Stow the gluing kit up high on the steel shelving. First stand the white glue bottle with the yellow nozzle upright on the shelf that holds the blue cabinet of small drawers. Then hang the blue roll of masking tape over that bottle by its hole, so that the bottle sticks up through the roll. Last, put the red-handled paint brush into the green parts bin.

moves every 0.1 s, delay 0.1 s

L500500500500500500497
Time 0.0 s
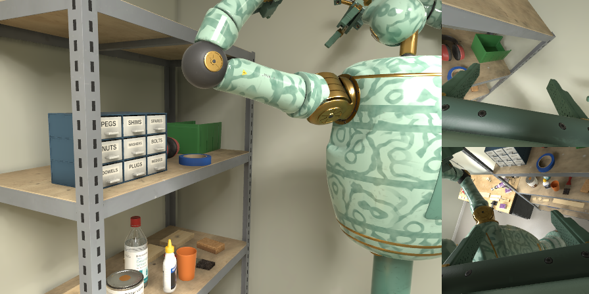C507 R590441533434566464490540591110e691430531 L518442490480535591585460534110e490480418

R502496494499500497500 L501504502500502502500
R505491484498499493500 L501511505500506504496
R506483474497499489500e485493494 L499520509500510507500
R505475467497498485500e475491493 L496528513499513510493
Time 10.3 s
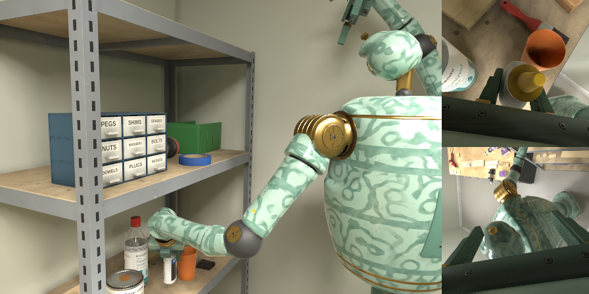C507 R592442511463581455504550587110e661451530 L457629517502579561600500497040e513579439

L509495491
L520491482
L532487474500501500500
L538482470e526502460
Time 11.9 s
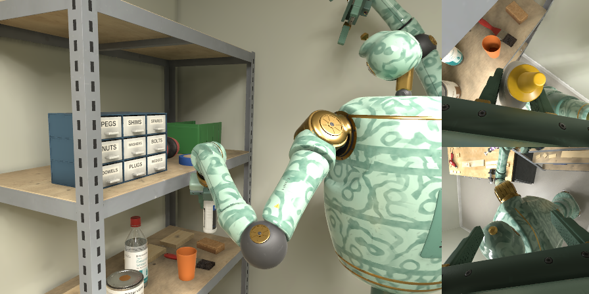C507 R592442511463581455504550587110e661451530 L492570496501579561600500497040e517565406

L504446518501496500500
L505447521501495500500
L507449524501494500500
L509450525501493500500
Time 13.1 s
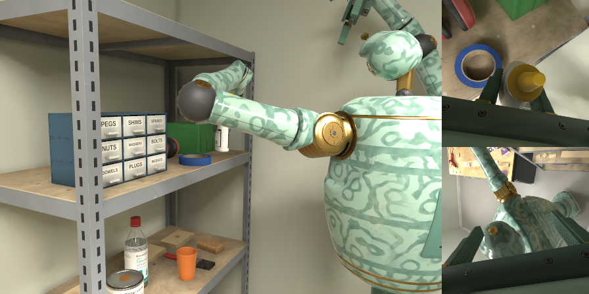C507 R593442511463581455504550587110e661451530 L497520538476580555592500540040e486491441

L473506547501487501500
L471510541501488500500
L475510530501491500500
L482508519501494501500
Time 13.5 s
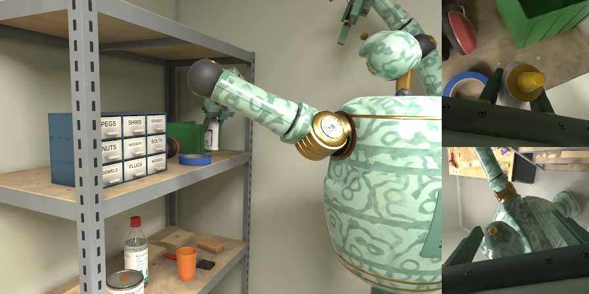C507 R592442512463581455504550587110e661451530 L486524556466580551583500555040e490482457

L490504508501497501500
L497501501501499500500
hold
hold
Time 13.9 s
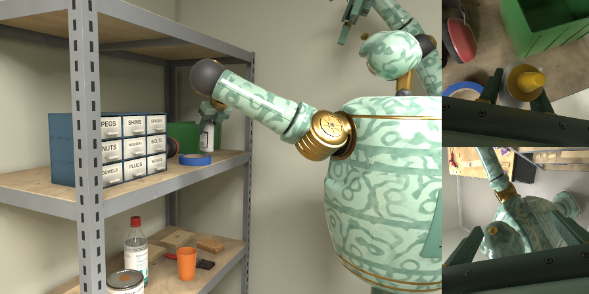C507 R592442511463581455504550587110e661451530 L484525558465579550582500558040e490482459

hold
hold
L500504499
L501508499
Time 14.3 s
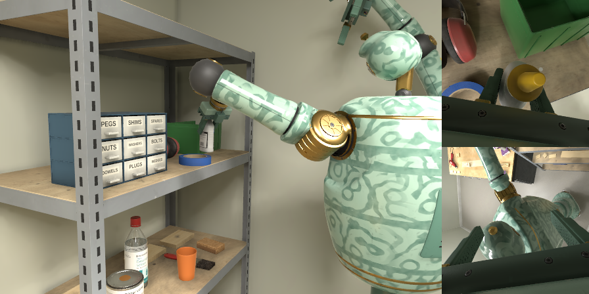C507 R592442512463581455504550587110e661451530 L484526558465579550582500558040e490483459

L501510499
L501509499
L501509500
L501508500500500500536
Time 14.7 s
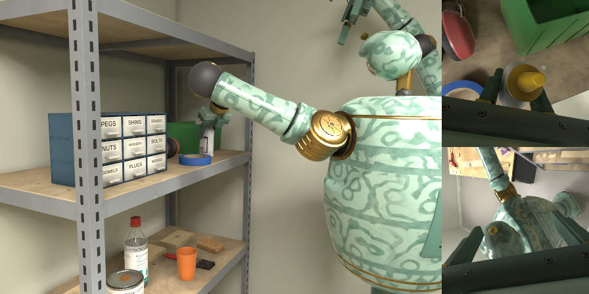C507 R592442512463581455504550587110e661451530 L484531558465579550582500558040e489484459

L501505499
hold
L501500499
hold
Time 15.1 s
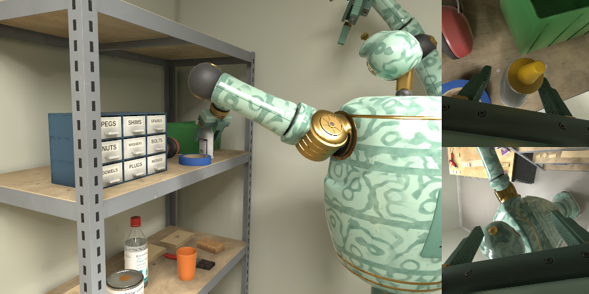C507 R592442511463581455504550587110e661451530 L484532558465579550582500558076e489485459

hold
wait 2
L505490493
L510479486
L513471480e501496483
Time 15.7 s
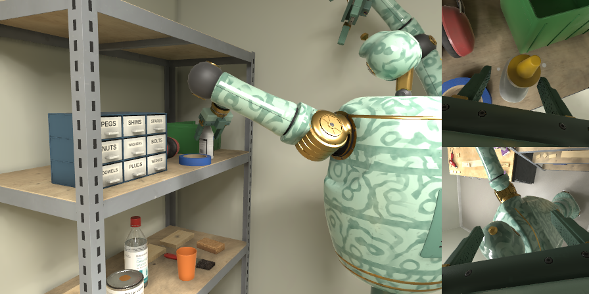C507 R592442512463581455504550587110e661451530 L486528555465579550582500558076e489483457

L512470475501502500512
L505481469505507500500
L496495463509512501511
L489509459510514502500
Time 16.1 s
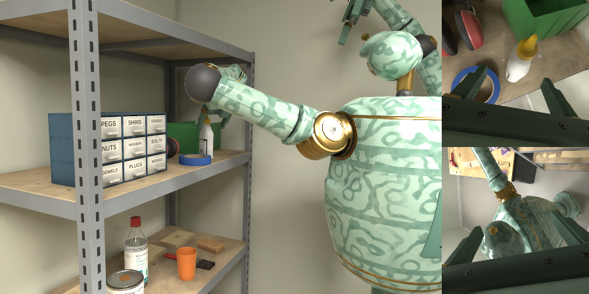C507 R593442512463581455504550586110e660451530 L488520542469574559587497549098e486493441

L486517459510514503508
L486521460508513504500e506609474
L488521463506510506504
L490517469503506506500
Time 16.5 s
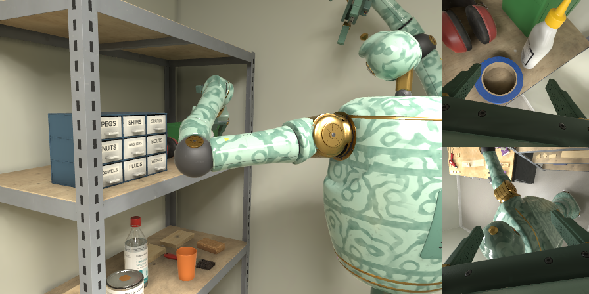C507 R592442511463581455504550587110e661451530 L482527525478564574595497531110e487537427

L493511477501504504500
L496506487500502502500
L497502495
hold
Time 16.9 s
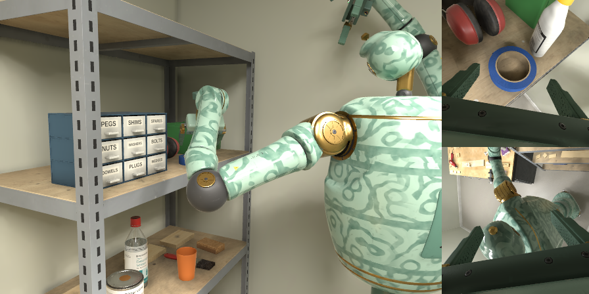C507 R593442511463581455504550587110e661451530 L480530519479562576596500527110e492546424

hold
L501500500
hold
hold
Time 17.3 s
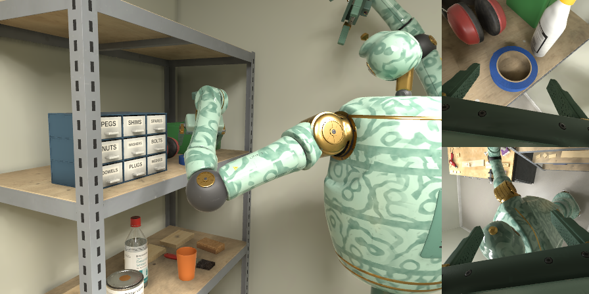C507 R593442511463581455504550587110e661451530 L480530519479562576596500527110e492546424

L501500500
hold
hold
hold
L500512501
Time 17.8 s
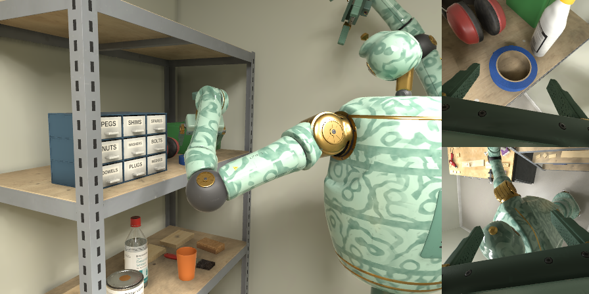C507 R592442511463581455504550587110e661451530 L481530519479562576596500527110e492546424

L499525503
L498531506
L498530510
L497522514
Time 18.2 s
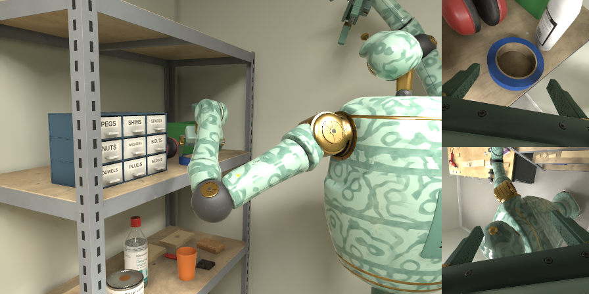C507 R592442511463581455504550587110e661451530 L480542522479562576596500527110e496553423

L496513517
L496506517
L497503515
L498501508
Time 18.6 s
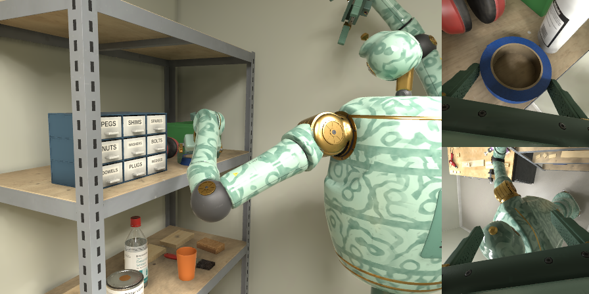C507 R592442511463581455504550587110e661451530 L478546529479562576596500527110e493551426

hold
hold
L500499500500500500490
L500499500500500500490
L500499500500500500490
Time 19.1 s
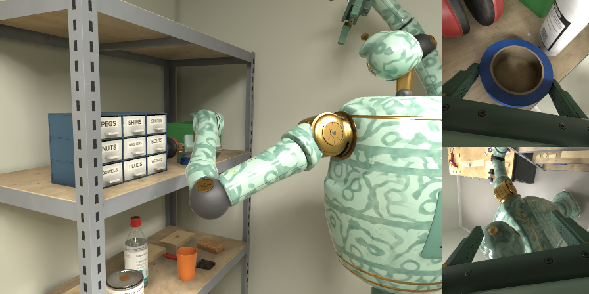C507 R592442511463581455504550587110e661451530 L477547530479562576596500527110e493551426

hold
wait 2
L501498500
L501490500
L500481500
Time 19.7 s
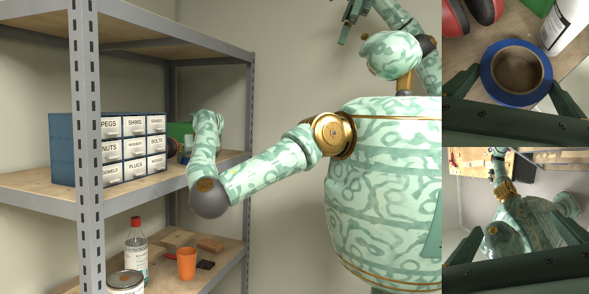C507 R592442511463581455504550587110e661451530 L478546530479562575596500527109e492550427

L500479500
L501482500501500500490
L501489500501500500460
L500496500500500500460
